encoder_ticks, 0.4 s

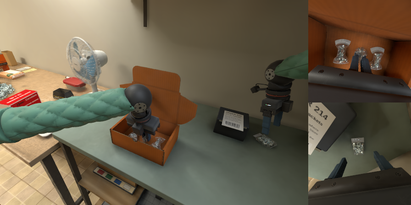R joints 84 26 -123 62 96 -68 -24, 920 -298 79, -12 -21 -97, 87 -49 0, 81. L joints 22 29 -47 105 25 -88 48, 685 123 21, 25 0 -97, 0 -100 0, 8. Torso joints 900. Base. Camera 307 -102 452, 76 39 -52, 47 -88 3
3008,2346,644,2756,3143,1270,1774,81,2302,2381,1512,3241,2335,1048,2595,8,900,0,0,2048

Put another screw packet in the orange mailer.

2959,2317,639,2693,3146,1301,1755,81,2310,2388,1521,3277,2348,1011,2602,30,901,0,0,2048
